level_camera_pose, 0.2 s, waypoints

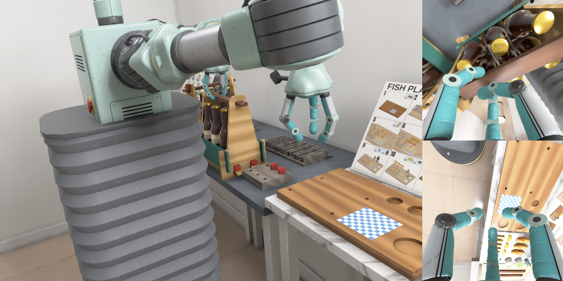R 188 243 712, 5 100 6, 99 -6 10, 38, tips 0 -27 147, 23 13 146, -23 14 147. L 2 261 1327, -2 100 -1, 44 0 -90, 28, tips 0 -17 121, 21 -11 148, -21 -12 149. Base. Camera 538, -4 31 95, 99 11 0
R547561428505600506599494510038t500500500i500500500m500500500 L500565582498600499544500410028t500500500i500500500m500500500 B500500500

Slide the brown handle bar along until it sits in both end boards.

R547561428505600506599494510039 L499565584498600499544500410013i496501499m504501499
